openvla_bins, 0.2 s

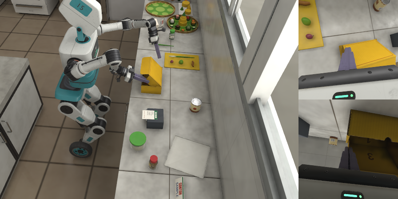R -13 -134 1934, 90 34 28, 6 -73 69, 2. L 77 -328 2035, 25 87 43, -10 46 -88, 0. Base. Camera 1434, 5 -68 -73

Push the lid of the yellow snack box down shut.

126 131 131 128 133 123 0 137 164 118 115 112 151 0 128 128 128
